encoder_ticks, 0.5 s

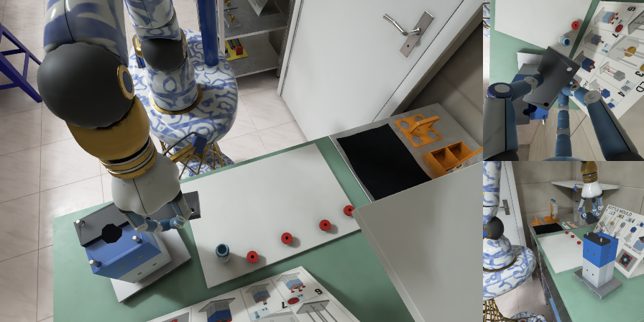R joints 15 10 4 98 5 60 -6, 518 -74 1117, 22 4 -97, 97 -13 22, 20, tips 0 -43 146, 4 3 146, -5 3 146. Torso joints 540. Base. Camera 671 -16 1535, -46 19 -87, 33 94 3
2223,2156,2093,3167,2104,2731,1975,20,0,-43,146,4,3,146,-5,3,146,540,0,0,2048

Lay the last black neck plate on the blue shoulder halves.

2298,2344,2073,2905,2041,2943,1677,36,0,-9,134,-32,-18,109,29,-16,112,540,0,0,2048
